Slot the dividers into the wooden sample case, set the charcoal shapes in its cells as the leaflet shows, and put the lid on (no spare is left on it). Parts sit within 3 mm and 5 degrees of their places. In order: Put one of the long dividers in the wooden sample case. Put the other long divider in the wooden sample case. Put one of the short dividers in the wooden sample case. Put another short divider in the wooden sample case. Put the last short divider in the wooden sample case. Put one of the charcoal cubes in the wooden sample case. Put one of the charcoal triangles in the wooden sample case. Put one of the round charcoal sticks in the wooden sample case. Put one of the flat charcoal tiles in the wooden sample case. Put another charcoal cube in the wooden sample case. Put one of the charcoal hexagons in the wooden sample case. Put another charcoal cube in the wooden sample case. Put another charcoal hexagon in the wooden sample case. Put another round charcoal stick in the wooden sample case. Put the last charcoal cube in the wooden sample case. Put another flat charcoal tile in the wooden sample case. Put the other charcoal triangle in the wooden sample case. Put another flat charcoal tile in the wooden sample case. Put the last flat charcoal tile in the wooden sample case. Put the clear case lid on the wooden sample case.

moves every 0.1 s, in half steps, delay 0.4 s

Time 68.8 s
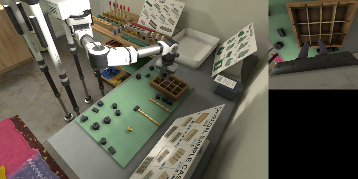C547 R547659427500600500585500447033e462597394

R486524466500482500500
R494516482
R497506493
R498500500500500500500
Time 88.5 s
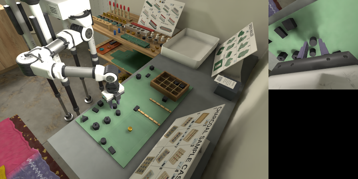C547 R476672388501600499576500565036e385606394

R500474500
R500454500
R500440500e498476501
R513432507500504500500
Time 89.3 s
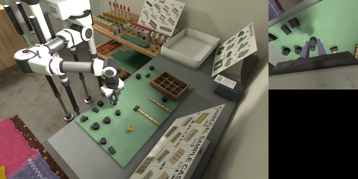C547 R476662388501600499576500565025e385602394

R593494557500528500500
R593500557500528500500
R593502557500528500500
R593500557500526500500
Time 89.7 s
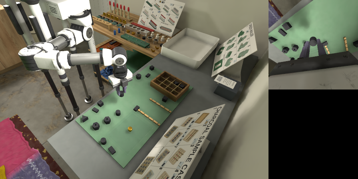C547 R488652395500600500585500553025e395596390

R593500557500526500500
R593500557500528498500
R593500557500528498500
R593500557500528498500
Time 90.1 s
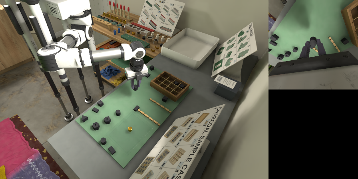C547 R507652407500600500594500534025e416593386

R591500557500528500500
R591500557498526500500
R593498557499526498500
R591502557500526498500
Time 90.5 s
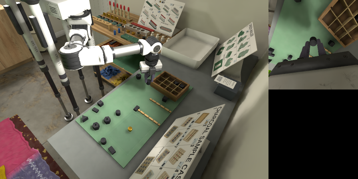C547 R526652418500600500599500516025e438592387

R589506556500528498500
R581514550500526498500
R566526540499522498500
R547534528499516498500
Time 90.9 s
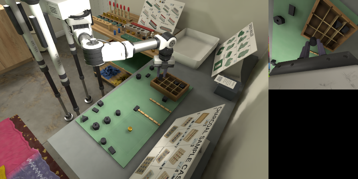C547 R545652430500600500600500496025e459591394

R531534518500510498500
R517526508500506500500
hold
hold
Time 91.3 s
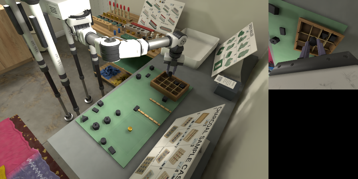C547 R560656440500600500598500479025e475593403

R498500500500500498500
hold
hold
R500514500
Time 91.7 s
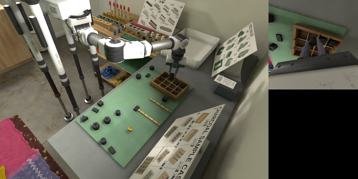C547 R563660441500600500597500476025e480596405

R498530500
R498542500
R500540500
R500532500
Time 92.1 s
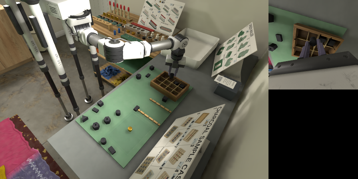C547 R563660441501600500597499476025e479596405

R500522500
R500512500
R500504500
hold
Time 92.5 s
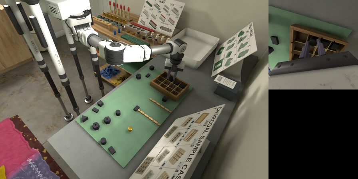C547 R563668441501600500597500476025e480599405

hold
R500500500500500500503
hold
hold
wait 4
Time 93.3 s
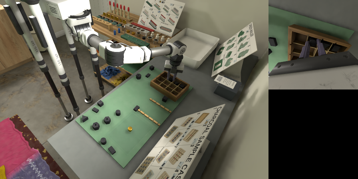C547 R563670441501600500597500476025e480600405

R500484500
R496466501
R480452508500508500500
R459454519500516500500
R431464529500524500500
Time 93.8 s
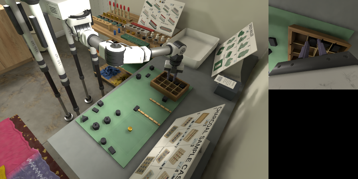C547 R563670441501600500597500476028e480600405

R409478538500528500500
R398490542502530500500
R399500544501530502500e451494472
R409510538501526502500e458496478
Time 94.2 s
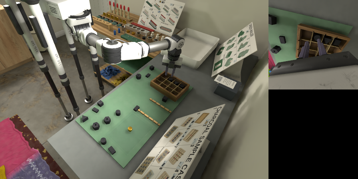C547 R557661444501600500595499469028e477596403

R422518533500522502500e467502482
R443524523500518500500e478502489
R463526518502512500500
R482518508501506502500
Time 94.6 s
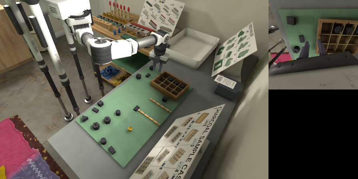C547 R537659452501600500586499450028e466591397

R493508503500502502500
hold
R500500500500500500500
R500502500
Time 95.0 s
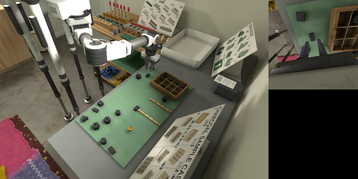C547 R527664457501600500580499440028e461592394

R500516500
R500530500
R500540502
R502542500
R500536500
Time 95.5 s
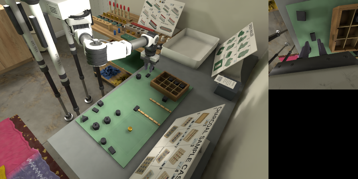C547 R526664457500600500580500440028e461592394

R500526500
R500514500
hold
hold
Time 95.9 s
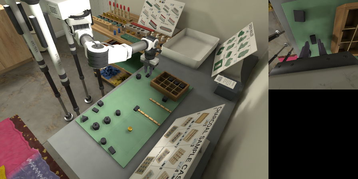C547 R526671457500600500580500440028e462596394

R500500500
R500500500500500500472
hold
hold
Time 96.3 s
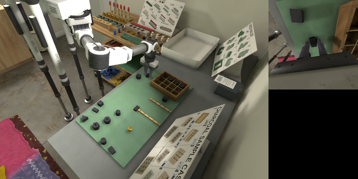C547 R526675457500600500580500440028e463598394

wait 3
R500498500
R500482500
R500464500
R500446500
R500438500500498500500
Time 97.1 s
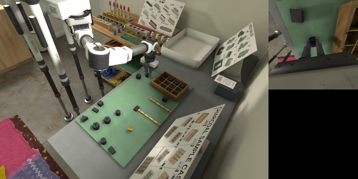C547 R526675457500600500580500440019e463598394

R506448499500486500500
R513466497500472500500
R520478494500462500500
R524482493500462500500
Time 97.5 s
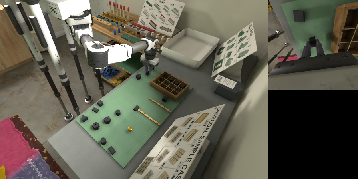C547 R526669457500600500580500440019e462594394

R526486494500462500500
R527488492500462500500
R529492492500462500500
R529494492500462500500
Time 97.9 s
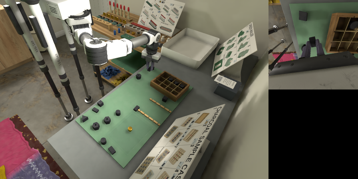C547 R529660456501600500589500454019e462591395

R529496492500462500500
R529496492498462500500
R529498492498462500500
R529500492500462500500
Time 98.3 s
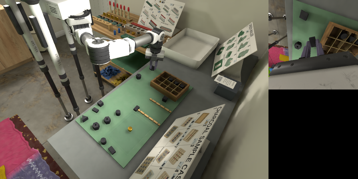C547 R534658455500600501598500480019e464591396

R529502490500464500500
R529502492500464500500
R529504492500462500500
R529506492500462500500
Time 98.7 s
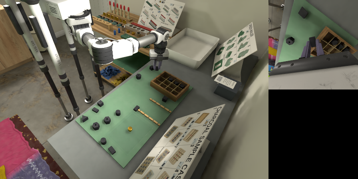C547 R540657453500600500600500507019e468592398

R529508492500462500500
R529510492500462500500
R527512492500462498500
R524516493500464498500
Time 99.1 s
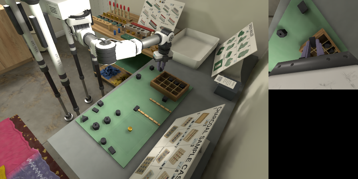C547 R546657451500600500595500533019e471594399

R520518494498468500500
R517520496498472500500
R511514498500484500500
hold
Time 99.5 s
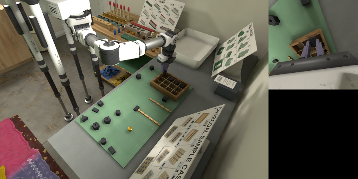C547 R552659450500600501582500557019e474596401

hold
hold
hold
R500508498
